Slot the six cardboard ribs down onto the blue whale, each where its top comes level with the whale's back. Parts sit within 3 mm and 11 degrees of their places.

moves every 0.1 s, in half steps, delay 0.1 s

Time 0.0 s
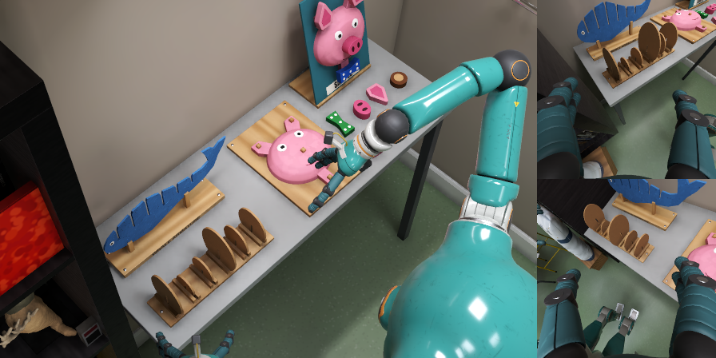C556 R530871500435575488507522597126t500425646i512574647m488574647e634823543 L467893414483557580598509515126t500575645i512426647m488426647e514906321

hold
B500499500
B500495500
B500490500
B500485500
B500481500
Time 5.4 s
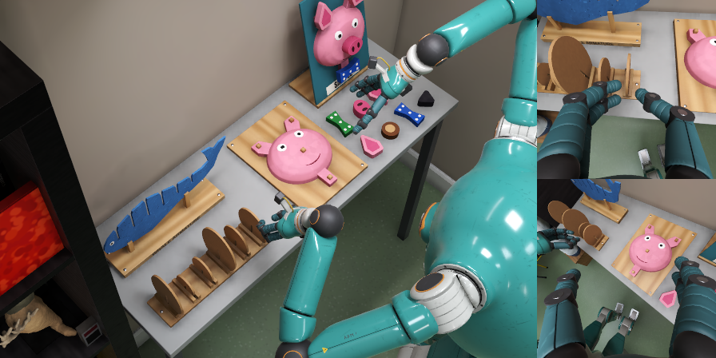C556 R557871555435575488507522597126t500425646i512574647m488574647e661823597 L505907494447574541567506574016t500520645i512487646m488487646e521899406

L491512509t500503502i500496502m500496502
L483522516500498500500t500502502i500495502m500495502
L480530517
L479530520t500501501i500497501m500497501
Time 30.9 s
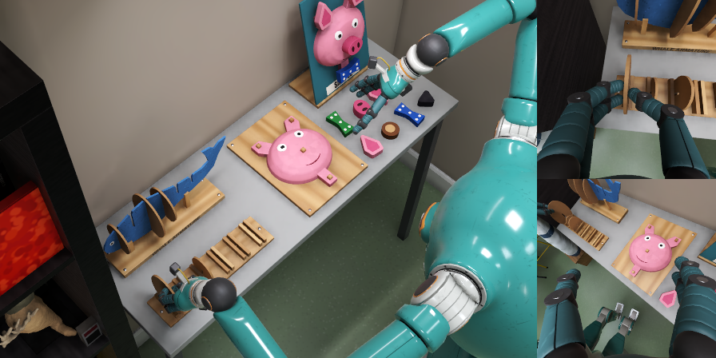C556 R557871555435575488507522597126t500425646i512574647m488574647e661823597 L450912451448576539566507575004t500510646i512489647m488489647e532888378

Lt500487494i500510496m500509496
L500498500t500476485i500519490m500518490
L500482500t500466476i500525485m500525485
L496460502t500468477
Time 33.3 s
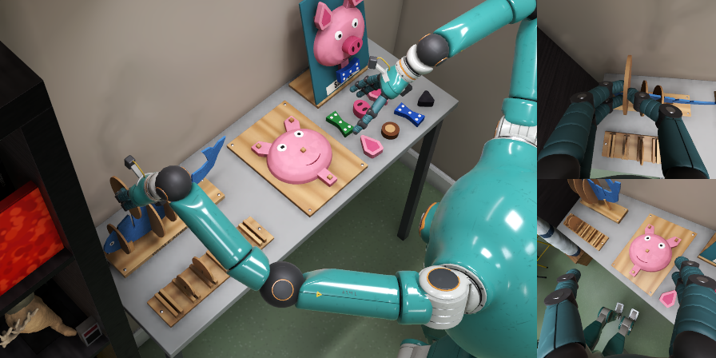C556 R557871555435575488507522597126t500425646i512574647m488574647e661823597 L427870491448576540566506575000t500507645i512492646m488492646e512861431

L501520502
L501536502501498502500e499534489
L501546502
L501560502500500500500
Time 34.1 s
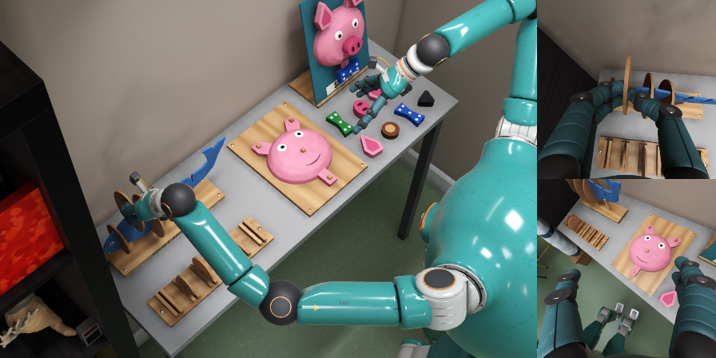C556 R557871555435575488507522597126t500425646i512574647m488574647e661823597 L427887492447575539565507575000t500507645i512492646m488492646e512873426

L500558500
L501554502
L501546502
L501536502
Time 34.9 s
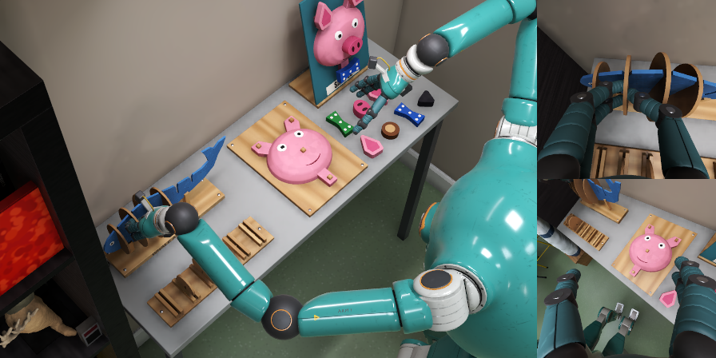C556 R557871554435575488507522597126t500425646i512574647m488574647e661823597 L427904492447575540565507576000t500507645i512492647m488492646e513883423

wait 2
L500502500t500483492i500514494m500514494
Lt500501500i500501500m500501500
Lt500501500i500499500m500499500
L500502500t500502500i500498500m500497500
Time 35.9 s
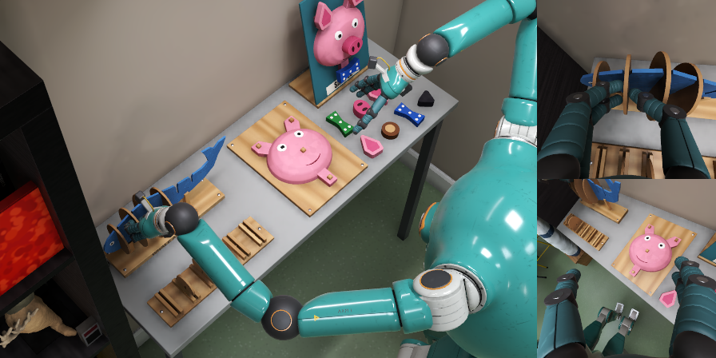C556 R557871555435575488507522597126t500425646i512574647m488574647e661823597 L428903491447575539565507575009t500513645i512487647m488487646e513882423

L540474461505500504500
L556486444512502510500
L565512434513502511500
L568536435512500510500
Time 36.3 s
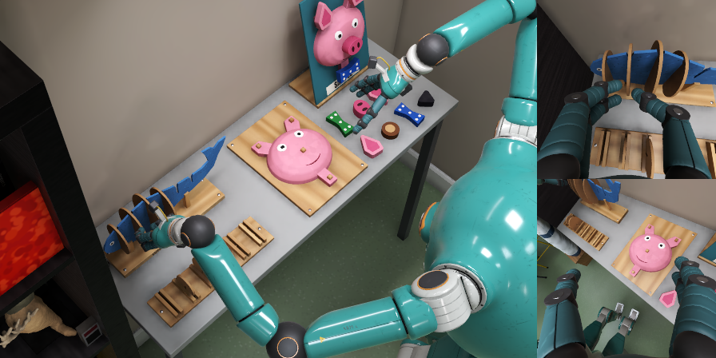C556 R557871555435575488507522597126t500425646i512574647m488574647e661823598 L437899482443570543565506576013t500516645i512486647m488486646e516886409

L569552437509500509500e559540392
L567554438509502509500
L567554438511502508500
L565554439511502508500
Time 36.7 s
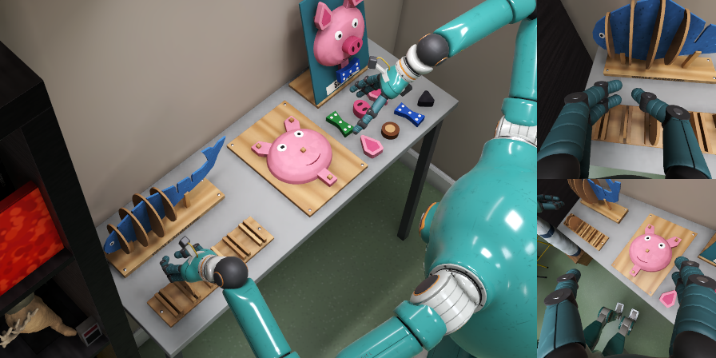C556 R557871555435575488507522597126t500425646i512574647m488574647e661823598 L451909468438562548565506576013t500516645i512486647m488486646e528893385

L562562443510502511500
L553564450510500511500e579536440
L525560475509500509500
L496550505508500507500
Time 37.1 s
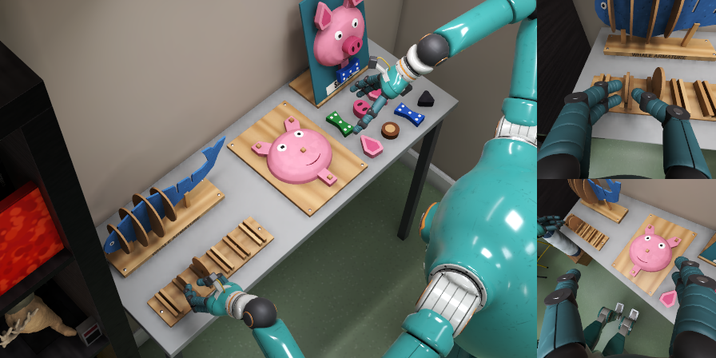C556 R557871554435575488507522597126t500425646i512574647m488574647e661823598 L463922457434554553565505576013t500516645i512486647m488486646e545899368

L481538519505500504500
L482524521
L489512513
L496504505
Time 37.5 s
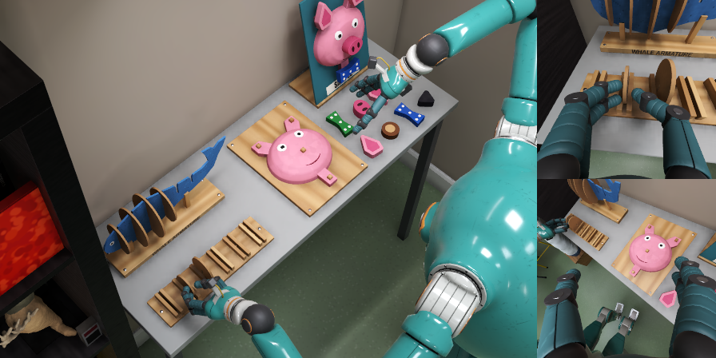C556 R557871555435575488507522597126t500425646i512574647m488574647e661823597 L460928461433550555565505576013t500516645i512486647m488486646e547907371

hold
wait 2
L497500499t500496500i500505500m500504500
hold
L497500499t500496500i500505500
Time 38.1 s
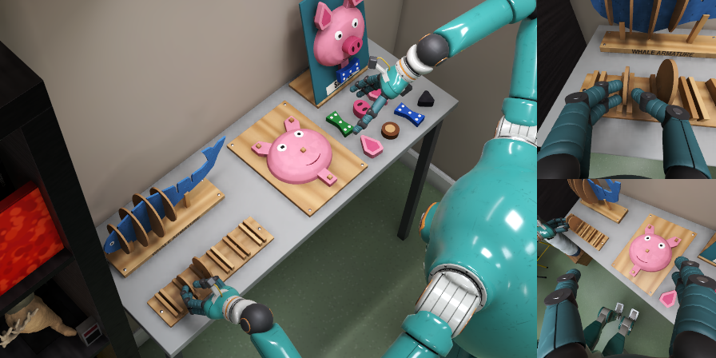C556 R557871555435575488507522597126t500425646i512574647m488574647e661823597 L459929461433550554565505576010t500514645i512488647m488487646e547907372

Lt500496500i500505500m500504500
Lt500496500i500505500m500504500
Lt500498500m500504500
Lt500495498i500505498m500503499
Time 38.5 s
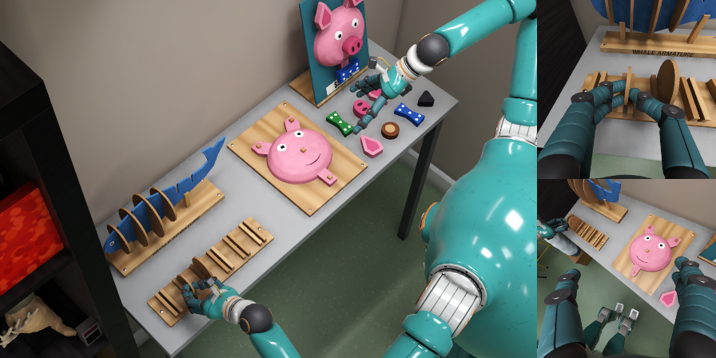C556 R557871555435575488507522597126t500425646i512574647m488574647e661823597 L459929461433550554565505576002t500511646i512492647m488491647e547907372

L500496500t500482491i500514493m500513494
L500480500t500471482i500523487m500521488
L496458502t500469479i500525485m500524486
L486438512t500469479i500526485
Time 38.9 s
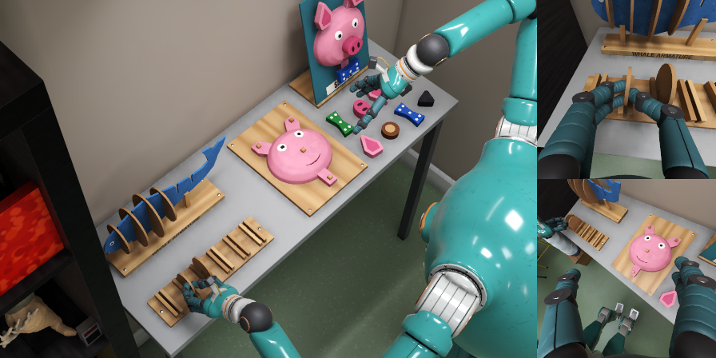C556 R557871555435575488507522597126t500425646i512574647m488574647e661823597 L459926461433550554565504576000t500509645i512493647m488492646e546906371

L478426527t500470480m500524487
L479430551
L488444576
L503452589
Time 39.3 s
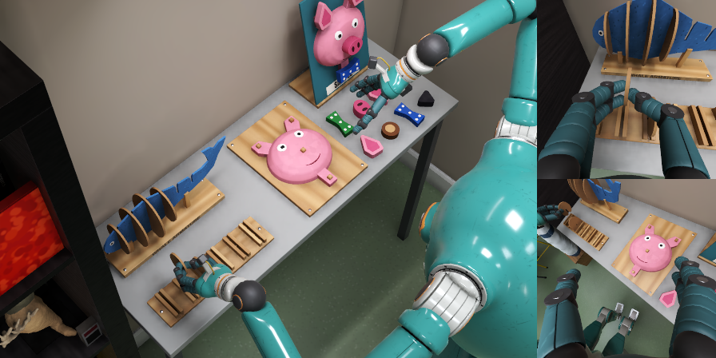C556 R557871554435575488507522597126t500425646i512574647m488574647e661823597 L455911469433550555565504576000t500508644i512493646m488492646e538900376

L516456591
L527458590
L530460592
L530460592
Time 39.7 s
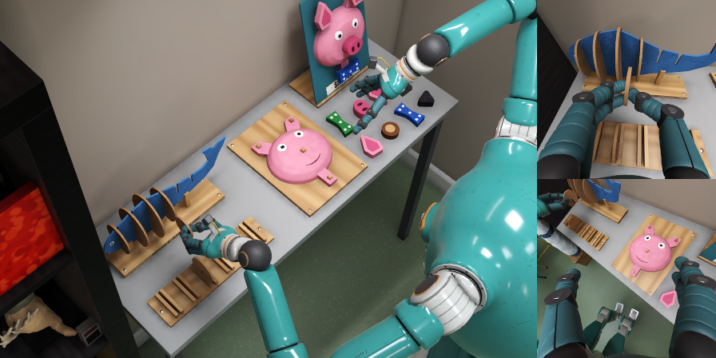C556 R557871554435575488507522597126t500425646i512574647m488574647e661823597 L459902488433550554565504576000t500508644i512493646m488492646e528901391

L530462592
L524466593
L515474594
L495490590
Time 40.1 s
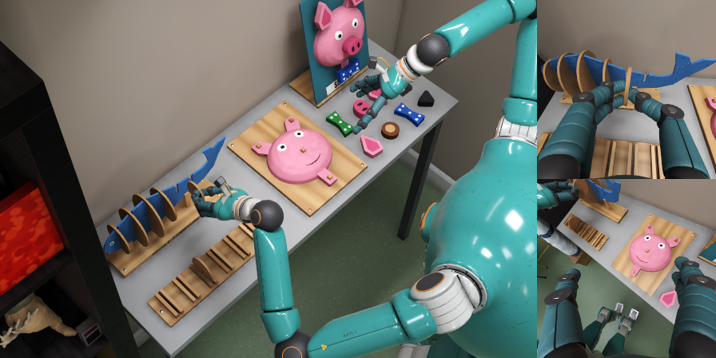C556 R557871554435575488507522597126t500425646i512574647m488574647e661823597 L465894509433550554565504576000t500508644i512493646m488492646e521900410

L479506581
L474514559
L477514534
L488510515501500502500
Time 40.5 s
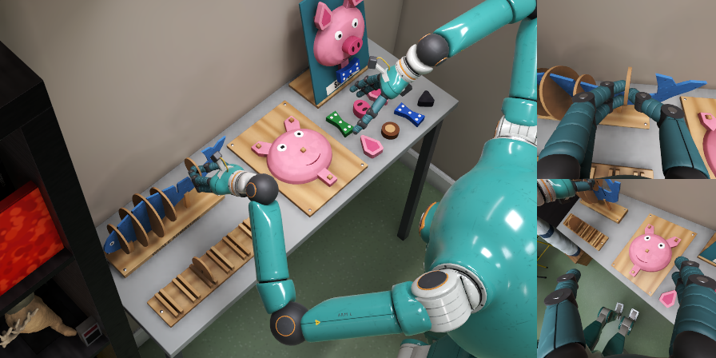C556 R557871555435575488507522597126t500425646i512574647m488574647e661823597 L461895524433551554565504576000t500508644i512493646m488492646e518899426

L496504505
hold
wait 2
L499506498504498498500
L498516496507496496500
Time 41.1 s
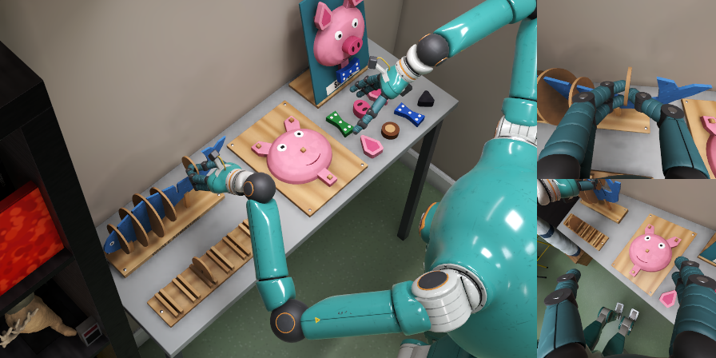C556 R557871555435575488507522597126t500425646i512574647m488574647e661823597 L460896525433550554565504576000t500508644i512493646m488492646e518899428

L498530496507498496500
L499542498e513530495
L500546500
L500544500
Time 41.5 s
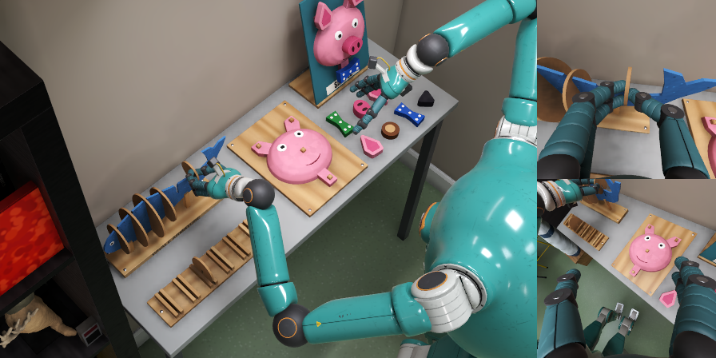C556 R557871554435575488507522597126t500425646i512574647m488574647e661823597 L459902525433549555564500577000t500508644i512493646m488492646e520903427

L500540500
L501534502
L500528500
L502520499
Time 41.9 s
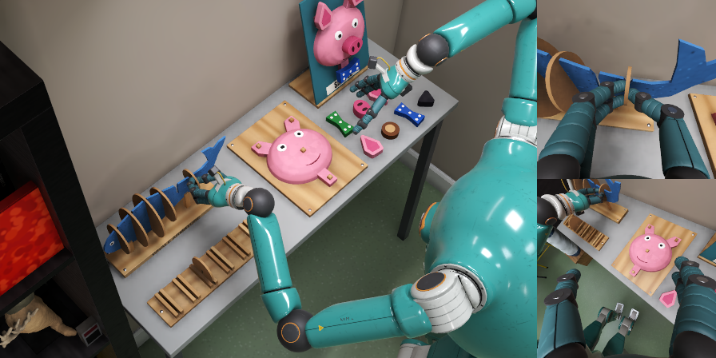C556 R557871555435575488507522597126t500425646i512574647m488574647e661823597 L459910525433549555564500577000t500508644i512493646m488492646e522908426

L502510499
hold
L500504500
hold
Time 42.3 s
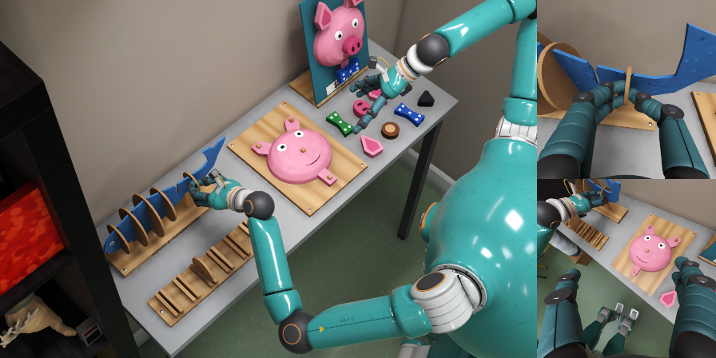C556 R557871555435575488507522597126t500425646i512574647m488574647e661823597 L459913525433549556564500577000t500508644i512493646m488492646e523909426

hold
L502500499
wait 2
Lt500484492i500514493m500513494
Lt500499500i500501500m500501500
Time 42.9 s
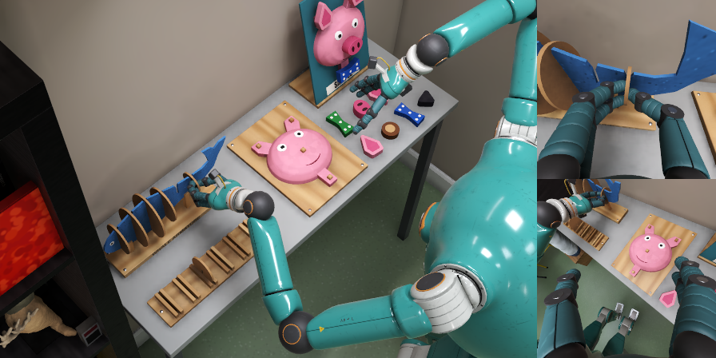C556 R557871555435575488507522597126t500425646i512574647m488574647e661823597 L459913525433549555564500577000t500508644i512493646m488492646e523909426

Lt500501500i500499500m500499500
L500500500t500503500i500498500m500497500
Lt500503499i500497499m500497499
Lt500505500i500493500m500495500
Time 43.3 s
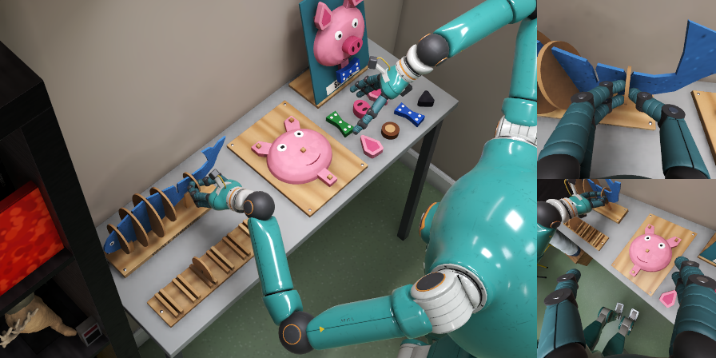C556 R557871554435575488507522597126t500425646i512574647m488574647e661823597 L459913525433549555564500577003t500511645i512491647m488490646e523909426

Lt500505500i500493500
Li500495500
hold
hold
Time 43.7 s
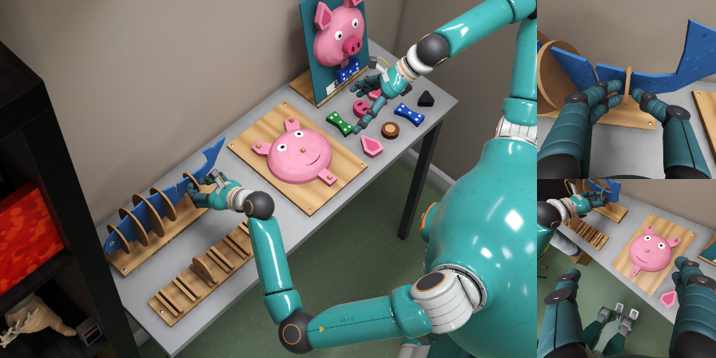C556 R557871555435575488507522597126t500425646i512574647m488574647e661823597 L459913525433549555564500577013t500516645i512485647m488486646e523909426

Lm500499500
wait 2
L500498500
L508492494
L521484480
L531480459499500498500
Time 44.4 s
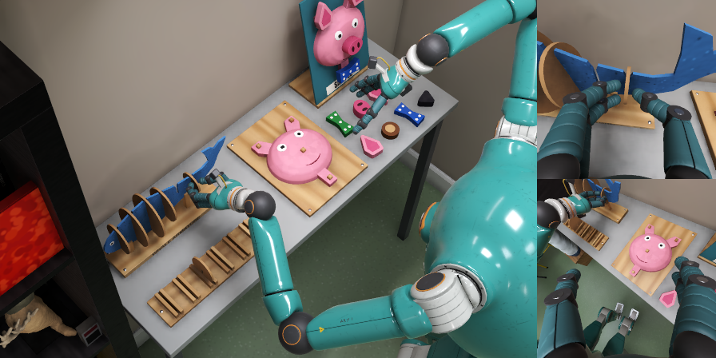C556 R557871555435575488507522597126t500425646i512574647m488574647e661823597 L460912524433549555564500577015t500517645i512484647m488485646e523909425

L538478435496500497500
L537486415494500497500
L529502404494500497500
L521514399495502496500e526496403
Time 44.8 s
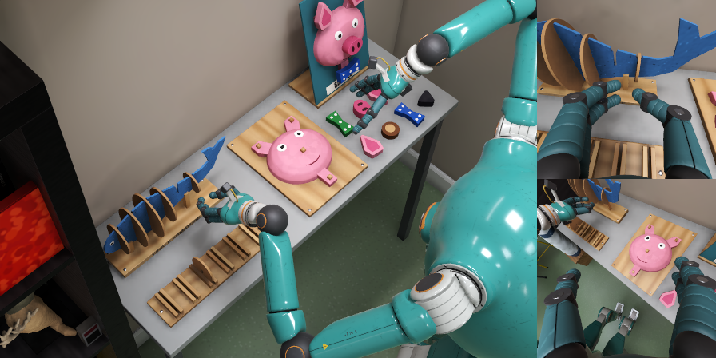C556 R557871555435575488507522597126t500425646i512574647m488574647e661823597 L468908509434552554564501577015t500517645i512484647m488485646e524908413

L518518396495502496500e533492399
L518518396494500497500e538484401
L517518399494500497500
L515522400494502497500
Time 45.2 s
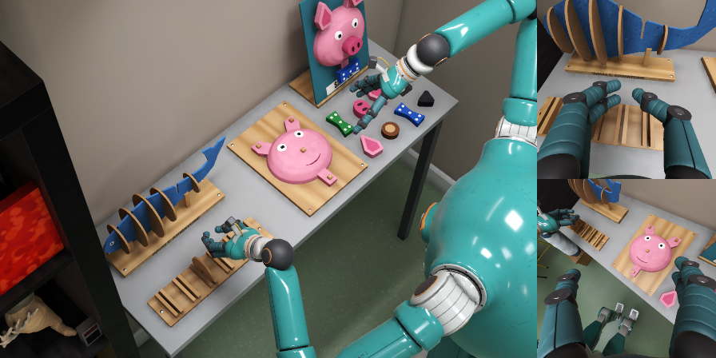C556 R557871554435575488507522597126t500425646i512574647m488574647e661823598 L472912486435555552564503577015t500517645i512484647m488485646e530906391

L512526401494502497500
L500532426494500497500
L484540465494500497500
L474538498
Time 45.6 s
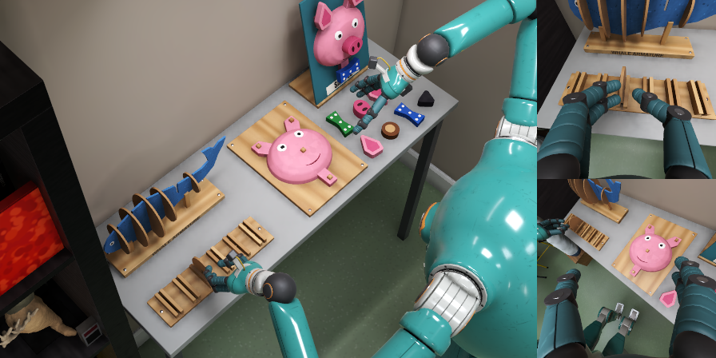C556 R557871554435575488507522597126t500425646i512574647m488574647e661823597 L474919468437559550565505576015t500517645i512484647m488485646e541899373

L476530515
L483518516
L493508508
hold
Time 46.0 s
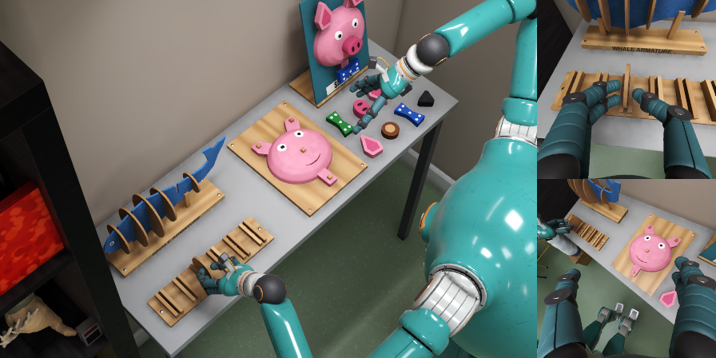C556 R557871555435575488507522597126t500425646i512574647m488574647e661823597 L469924470437560550565505576015t500517645i512484647m488485646e540902376

hold
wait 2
L500500500499500498500t500496500i500505500m500504500
hold
Li500505500m500504500
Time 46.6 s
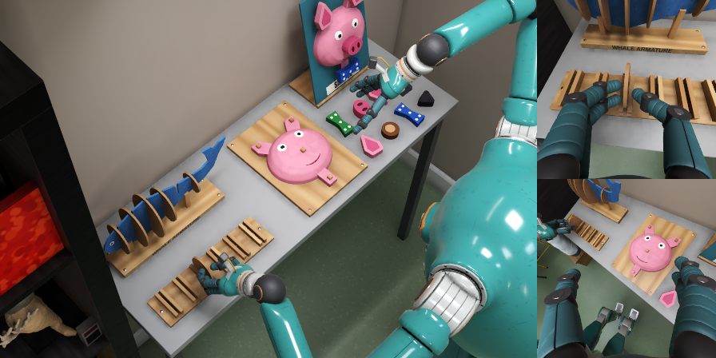C556 R557871555435575488507522597126t500425646i512574647m488574647e661823597 L469924470438561549565505576012t500515645i512486647m488486646e539902376

Lt500496501i500505500m500505500
Lt500496501i500505500
Lt500496500i500505500m500505500
Lt500499500i500505500m500505500
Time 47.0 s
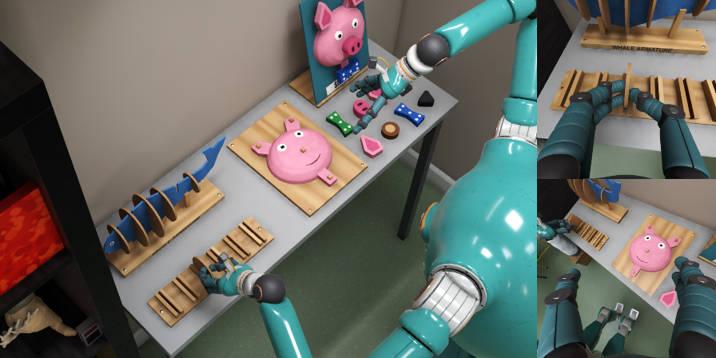C556 R557871555435575488507522597126t500425646i512574647m488574647e661823597 L469924470438561549565505576003t500511646i512491647m488490647e539902376

L499496498t500493497i500505498m500505498
L499482498t500480490i500514493m500513493
L498462501t500469481i500522487m500521488
L491440509t500467478i500525485m500524486
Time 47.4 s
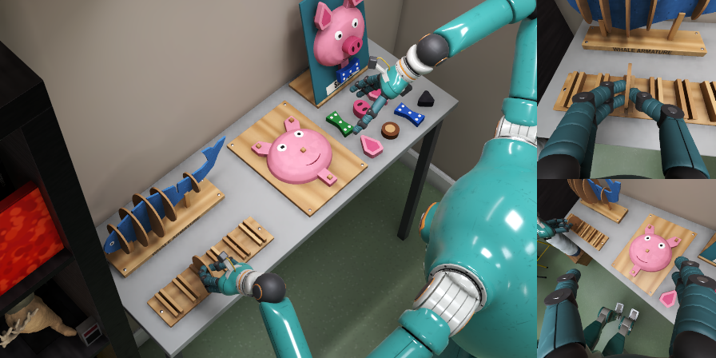C556 R557871554435575488507522597126t500425646i512574647m488574647e661823597 L469922470438561549565505576000t500509645i512493647m488493646e539901376

L482428521
L471428540t500469479i500525485
L467436558m500525486
L474440570
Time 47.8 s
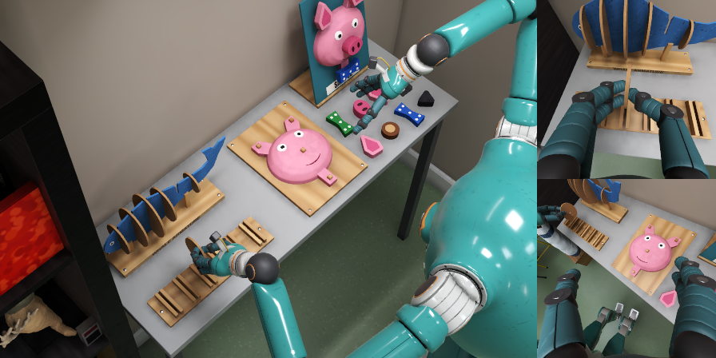C556 R557871554435575488507522597126t500425646i512574647m488574647e661823597 L465907476438561550565505576000t500508645i512493646m488493646e532895381

L483438576
L491440577
L492442579
L487452583
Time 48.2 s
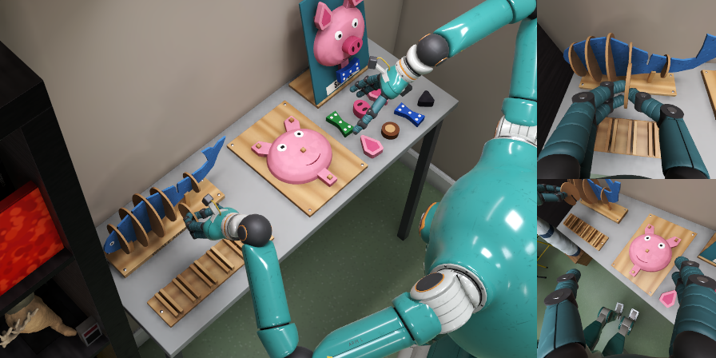C556 R557871554435575488507522597126t500425646i512574647m488574647e661823597 L461894493438561550565505576000t500508645i512493646m488493646e521892398

L479462585
L469482579499500503500
L462500570
L467510549
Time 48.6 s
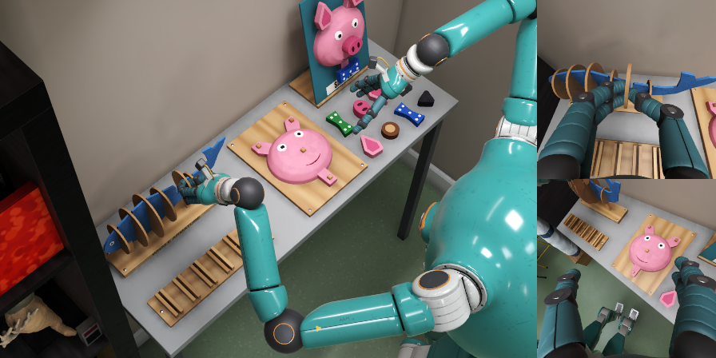C556 R557871555435575488507522597126t500425646i512574647m488574647e661823597 L456888510438561549565505576000t500508645i512493646m488493646e515887417

L477510530
L487508514
hold
hold
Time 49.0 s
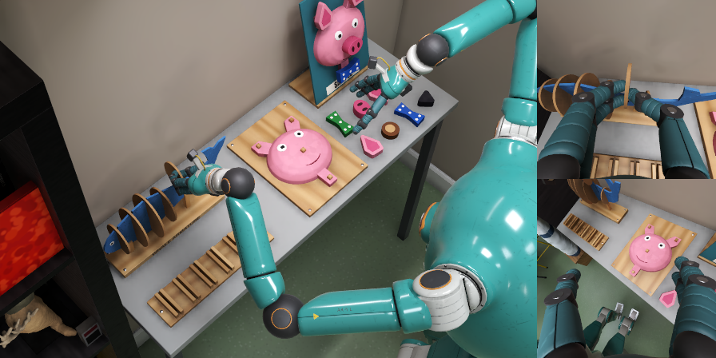C556 R557871555435575488507522597126t500425646i512574647m488574647e661823597 L451890516438561549565505576000t500508645i512493646m488493646e514887425

hold
L500500500
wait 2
L500508500505498497500
L500520500510498493500e505524497
L500538500
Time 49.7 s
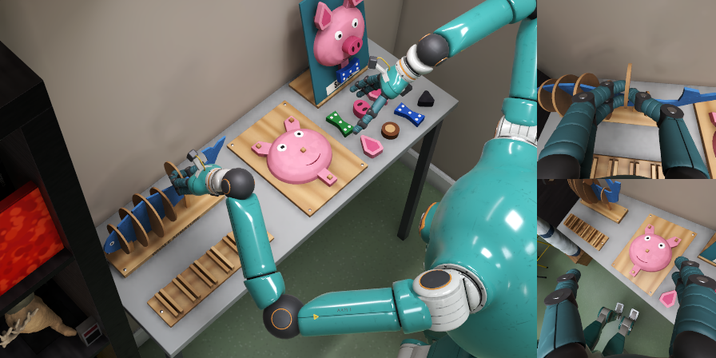C556 R557871555435575488507522597126t500425646i512574647m488574647e661823597 L451890516438560550565504576000t500508645i512493646m488493646e514888425

L500552500
L500554500
L500552500
L500548500
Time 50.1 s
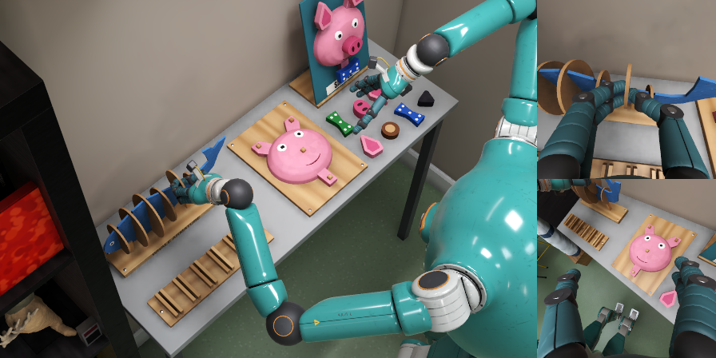C556 R557871555435575488507522597126t500425646i512574647m488574647e661823597 L451900516439560551565500576000t500508645i512493646m488493646e516894424

L502548499
L503536501
L501524502
L501512502
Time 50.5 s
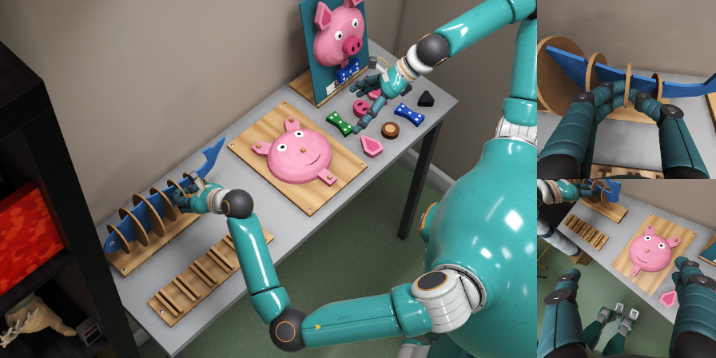C556 R557871554435575488507522597126t500425646i512574647m488574647e661823598 L451909516439560551564500576000t500508645i512493646m488493646e518898422

hold
L500504500t500470481i500526485
hold
hold
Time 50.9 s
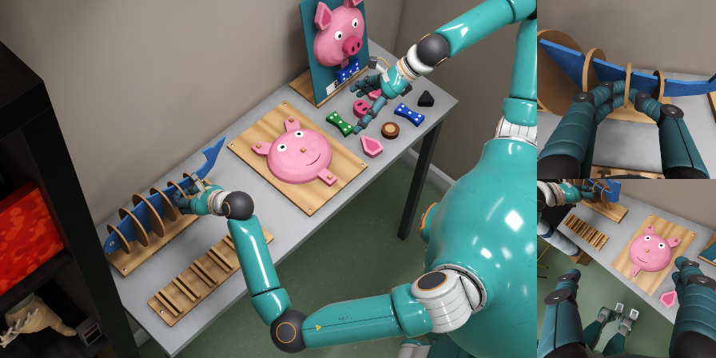C556 R557871554435575488507522597126t500425646i512574647m488574647e661823597 L451911516439560551564500577000t500508645i512493646m488493646e518899422

L500502500t500476486i500520489m500519490
Lt500492496i500507497m500507497
L501500502t500501500i500499500m500499500
Lt500502500i500498500m500498500
L501500502t500503500i500497500m500497500
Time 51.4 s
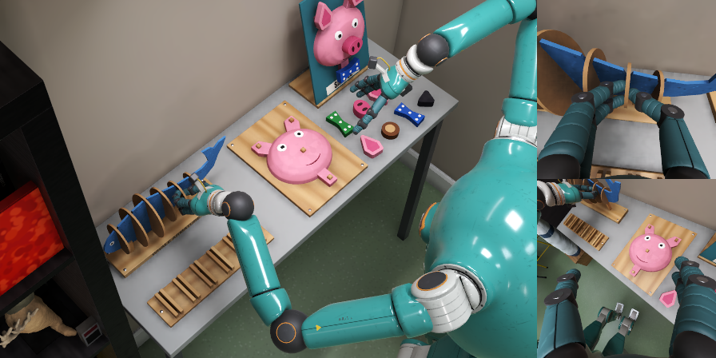C556 R557871554435575488507522597126t500425646i512574647m488574647e661823597 L451911516439560551564500576001t500510645i512492647m488492646e518899422

L502498499t500504500i500497500m500496500
L508492494i500497500
L515484485t500501500
L522476477t500501500i500497500
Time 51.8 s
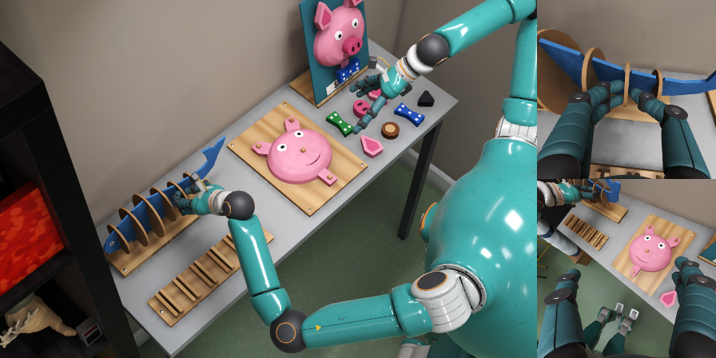C556 R557871555435575488507522597126t500425646i512574647m488574647e661823597 L452910516439560551565500576008t500514645i512489647m488488646e518899422

L523472475m500499500
L516482483t500501500
hold
L500500500
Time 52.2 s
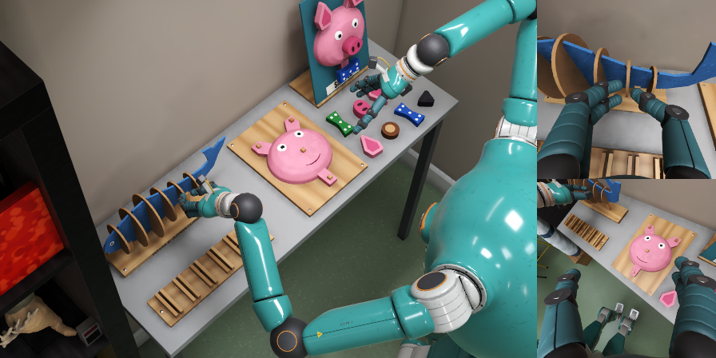C556 R557871554435575488507522597126t500425646i512574647m488574647e661823597 L457905511439560551564500576011t500514645i512486647m488487646e518898417

hold
hold
hold
L514482484497502495500t500509500i500492500m500491500
L529464469493504490500t500517500i500484500m500483500
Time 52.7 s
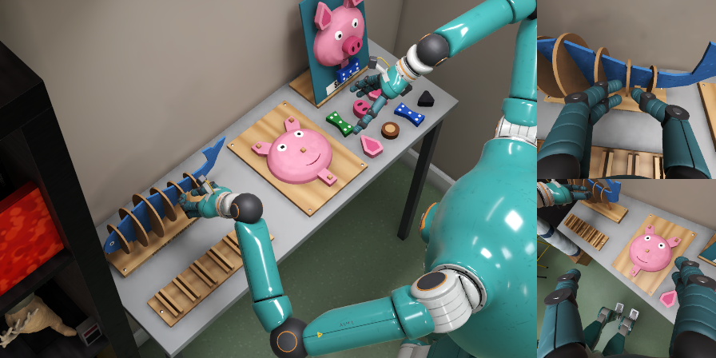C556 R557871555435575488507522597126t500425646i512574647m488574647e661823597 L457905511439560551565500576012t500515645i512486647m488486647e518898417

L541448458489506488500e492464477
L546446454485506485500e493462479
L542446455485506485500
L538452460488506486500
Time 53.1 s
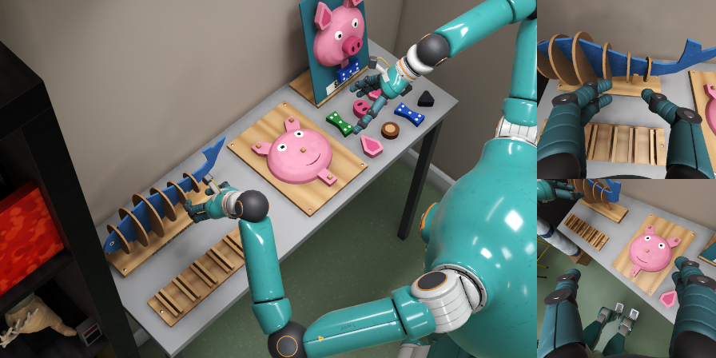C556 R557871554435575488507522597126t500425646i512574647m488574647e661823597 L465896503446569549567500574042t500531645i512472647m488471647e517891412

L530466471492504489500
L519474481494504492500
L509488491
hold
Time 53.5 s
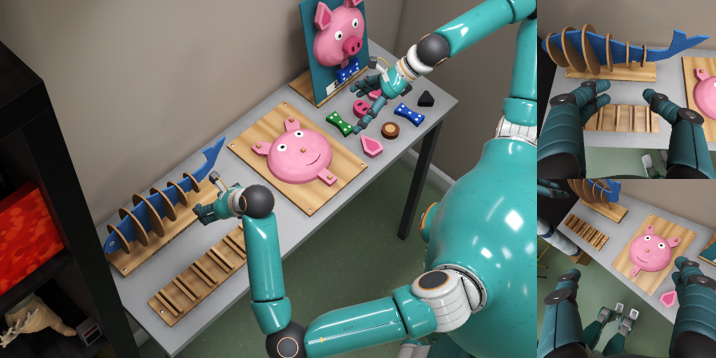C556 R557871554435575488507522597126t500425646i512574647m488574647e661823597 L472888496454576546570500571045t500532645i512470647m488469647e516884409

L500500500
hold
L500500500
hold
